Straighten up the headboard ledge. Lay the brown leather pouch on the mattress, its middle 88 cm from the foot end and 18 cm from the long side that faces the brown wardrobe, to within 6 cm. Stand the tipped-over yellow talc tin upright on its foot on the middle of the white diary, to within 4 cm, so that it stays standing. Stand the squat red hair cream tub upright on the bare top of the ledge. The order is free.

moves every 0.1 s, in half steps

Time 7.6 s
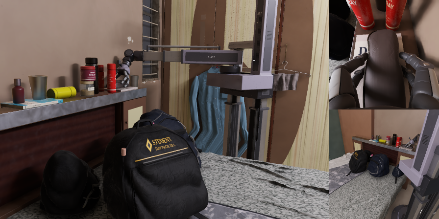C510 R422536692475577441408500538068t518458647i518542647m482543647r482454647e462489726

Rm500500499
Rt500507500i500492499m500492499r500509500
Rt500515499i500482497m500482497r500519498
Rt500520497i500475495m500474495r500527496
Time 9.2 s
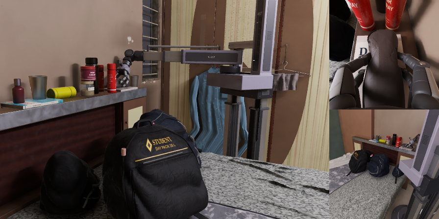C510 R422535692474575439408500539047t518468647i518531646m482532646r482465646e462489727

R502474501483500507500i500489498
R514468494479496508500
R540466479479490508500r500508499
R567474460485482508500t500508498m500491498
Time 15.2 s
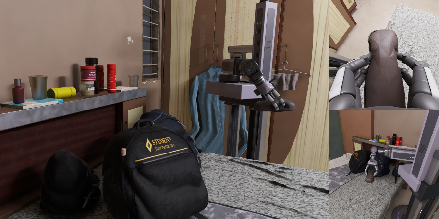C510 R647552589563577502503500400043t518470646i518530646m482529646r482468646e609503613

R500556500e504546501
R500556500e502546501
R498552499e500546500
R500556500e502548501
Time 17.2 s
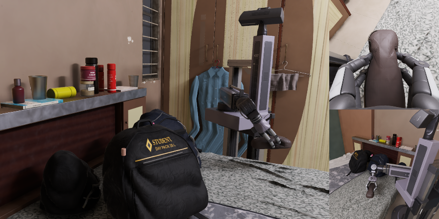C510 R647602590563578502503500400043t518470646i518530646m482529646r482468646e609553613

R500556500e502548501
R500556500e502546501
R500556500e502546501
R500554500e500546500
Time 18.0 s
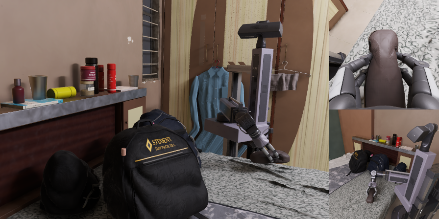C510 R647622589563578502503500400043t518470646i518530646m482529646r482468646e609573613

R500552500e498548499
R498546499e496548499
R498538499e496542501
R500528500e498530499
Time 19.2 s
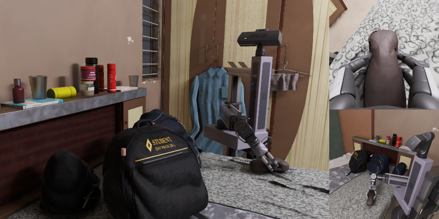C510 R647632589565576502503500400043t518470646i518530646m482534647r482466646e609585613

hold
hold
hold
Rt500501500i500497500m500494499r500504500
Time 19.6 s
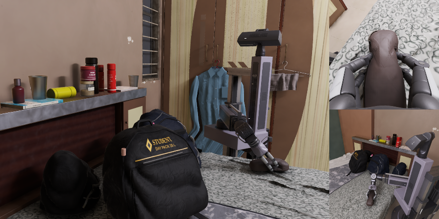C510 R647632589565576502503500400044t518470646i518530646m482534647r482466646e609585613

Rt500488501i500511501m500507501r500492501
Rt500481500i500519500m500516500r500485501
R500500500t500482499i500518499m500515499r500484500
Rt500489499i500513499m500511499r500483500
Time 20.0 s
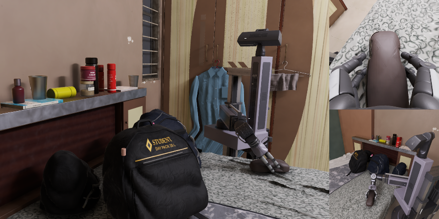C510 R647632589564576502503501400083t518450647i518549647m482549647r482455646e609585613

Rt500497500i500505500m500505500r500485500
Ri500501500m500501500r500490500
Rm500499500r500498500
Rr500504500
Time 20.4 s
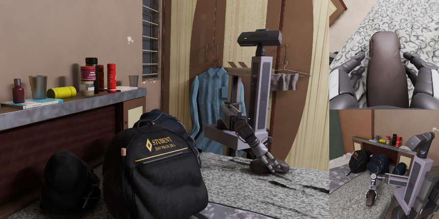C510 R647632589564576502503500400086t518449647i518552647m482552647r482444646e609585613

Rm500499500r500505500
Rr500504500
hold
hold
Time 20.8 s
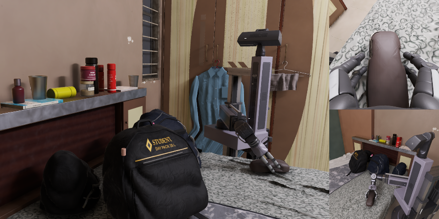C510 R647632589564576502503500400086t518449647i518551647m482552647r482448646e609585613

R500496500
R500490500
R500482500e500484500
R500476500e500478500
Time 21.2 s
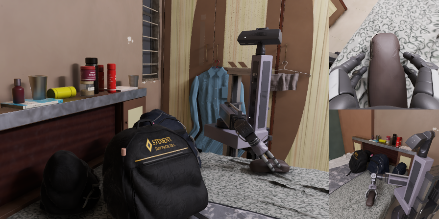C510 R647630589564576502503500400086t518449647i518551647m482552647r482448646e609583613

R500470500e500470500
R500462500e500464500
R500456500e498458499
R500448500e498454499
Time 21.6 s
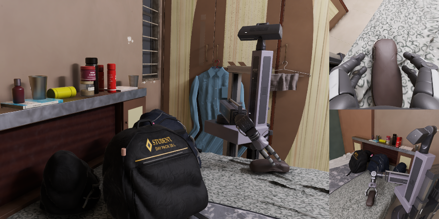C510 R647622589564576502503500400086t518449647i518551647m482552647r482448646e609576613

R500444500e496454501
R500440500e494452500
R500440500e496454501
R500442500e496452499
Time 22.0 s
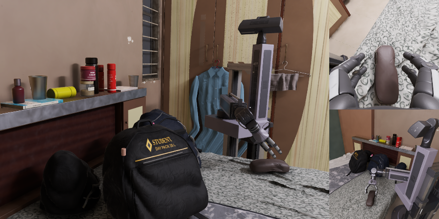C510 R647611589566575502503500400086t518449647i518551647m482552647r482448646e608566613

R500444500e500452500
R500444500e498454499
R500444500e500452500
R500446500e500454500
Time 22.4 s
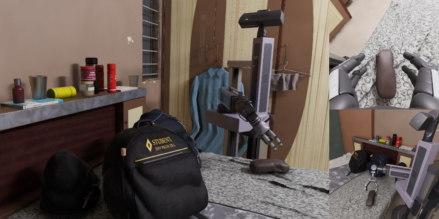C510 R647601589566575502503500400086t518449647i518551647m482552647r482448646e608556613

R500446500e500454500
R500446500e500454500
R500446500e500454500
R500444500e498454499
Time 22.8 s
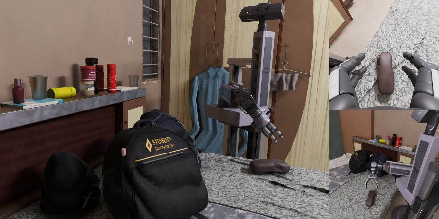C510 R647592589566575502503500400086t518449647i518551647m482552647r482448646e608546613

R500442500e498452499
R500446500e500454500
R500448500e500454500
R500446500e500454500
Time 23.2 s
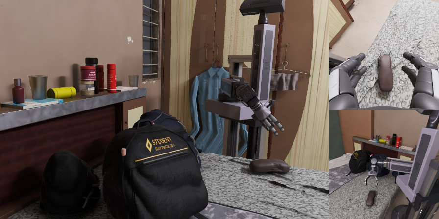C510 R647581589566575502503500400086t518449647i518551647m482552647r482448646e608536613

R500444500e498452499
R500442500e498452499
R502446501e500454500
R500448500e500454500
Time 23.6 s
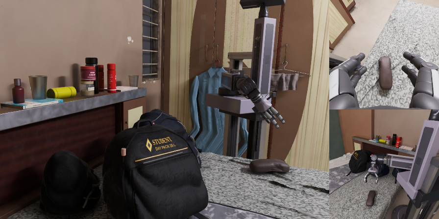C510 R647572589566575502503500400086t518449647i518551647m482552647r482448646e608526613

R500444500e498454499
R500444500e498454499
R500446500e500452500
R500446500e500454500
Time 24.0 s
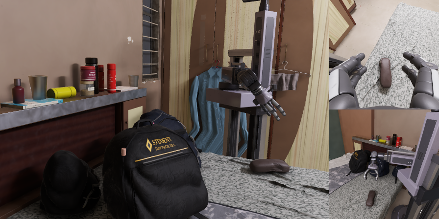C510 R647561589566575502503500400086t518449647i518551647m482552647r482448646e608516613

R500448500e500454500
R500444500e498454499
R500446500e498454499
R500446500e498454499
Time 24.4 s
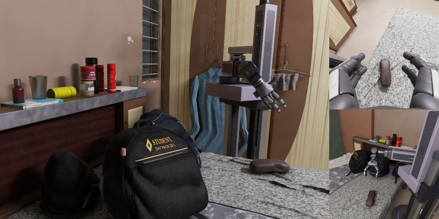C510 R647551589566575502503500400086t518449647i518551647m482552647r482448646e608506613

R500446500e500454500
R500446500e500454500
R500446500e500452500
R500450500e502454501
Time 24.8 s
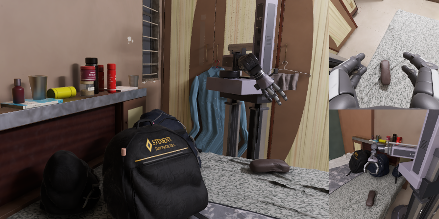C510 R647541589566575502503500400086t518449647i518551647m482552647r482448646e608496613

R500454500e504454501
R500462500e504458499
R500472500e502470501
R500482500e500482500
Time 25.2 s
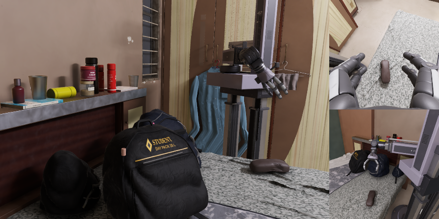C510 R647534589564577502503500400086t518449647i518551647m482552647r482448646e609488613

R500488500e500490500
hold
hold
hold
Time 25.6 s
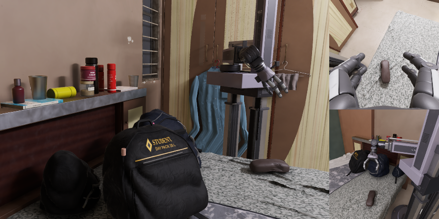C510 R647533589564577502503500400086t518449647i518551647m482552647r482448646e609486613

R475502492498506499500t500502500i500497500m500497500r500503500
R446502484494512500500i500496500m500495500r500505500
R416500474491520501500t500506500i500490500m500490500r500511500
R398500471489524503500t500499500i500499500m500499500r500502500
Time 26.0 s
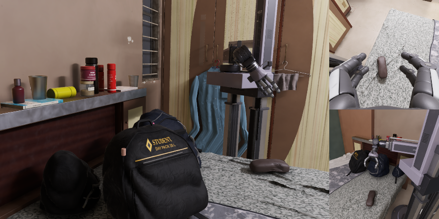C510 R635533585564577492493496400076t518453647i518545647m482545647r482456646e601486615

R388500470489526503500t500499500i500502500m500502500r500497500
R384500471487526502500m500504500r500495500
R383500472487526502500
R386500477489528503500
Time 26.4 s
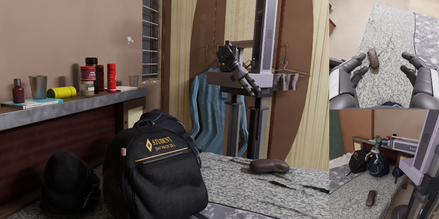C510 R611533579560576474475487404081t518451647i518548647m482548647r482451646e584486619

R385500479488528505500
R384498481488528507500
R384498483488528507500
R383496485489528507500
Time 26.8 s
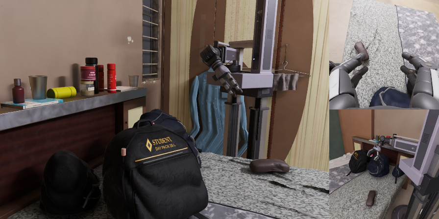C510 R586532576550575457457478412081t518451647i518548647m482548647r482451646e569486624

R385496488491526508500
R384498490491528508500
R383498491491528508500
R383498491491528508500
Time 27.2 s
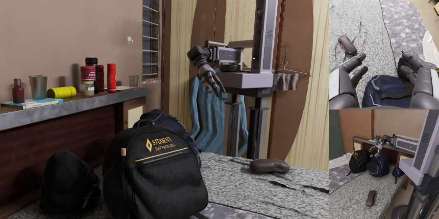C510 R565531574539574445444471422082t518451647i518548647m482548647r482451646e555486628

R381498491491528508500
R383498491491528508500
R383496493493528510500
R381496493495528511500
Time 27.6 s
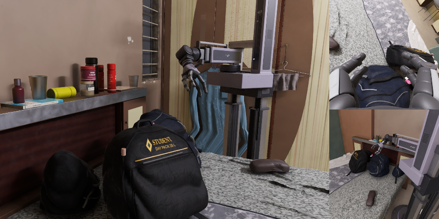C510 R537531572521572434431463438082t518451647i518548647m482548647r482451646e543486631

R381496493495528511500
R383496491495528509500
R383496491497528510500
R381496491497528510500
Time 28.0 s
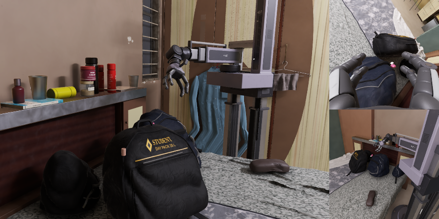C510 R513530570503571429423457453082t518451647i518548647m482548647r482451646e530486631

R383494493496526511500
R383494493497528510500
R383496491499528510500
R383496491499528510500
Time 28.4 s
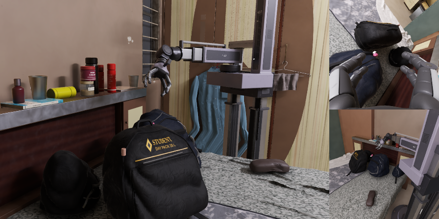C510 R488529569485569429419451469082t518451647i518548647m482548647r482451646e518486629

R383496493499528510500
R382494495499528510500
R385494492501526511500
R385494492501528509500
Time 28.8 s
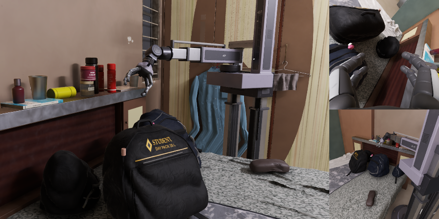C510 R466528568470568433418446483082t518451647i518548647m482548647r482451646e505486625

R383496493501528509500
R384494496501528509500
R380496495501528509500
R385494494502526507500
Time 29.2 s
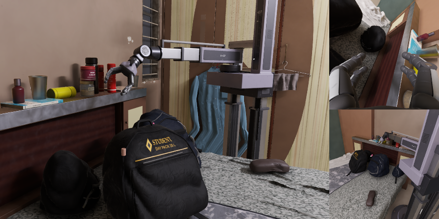C510 R442527567453566441419441498082t518451647i518548647m482548647r482451646e490486619

R383494493504528507500
R380494495504528507500
R383494493504528507500
R383494493502528507500
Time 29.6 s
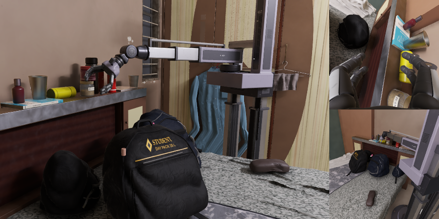C510 R417526567440565453423437512082t518451647i518548647m482548647r482451646e474486610

R385494494504528507500
R385494494504526507500
R397494494502524507500
R411494496502522507500
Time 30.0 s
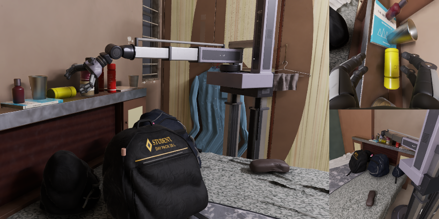C510 R391525566429563468430433526082t518451647i518548647m482548647r482451646e457486601

R434494498503516505500
R453496498501512502500
R473498498
R492500500
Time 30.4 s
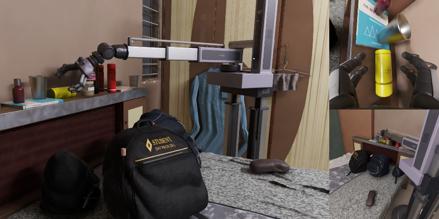C510 R382524565426562474433432530082t518451647i518548647m482548647r482451646e449486596

hold
hold
R490508499495500494500
R479516500488498486500
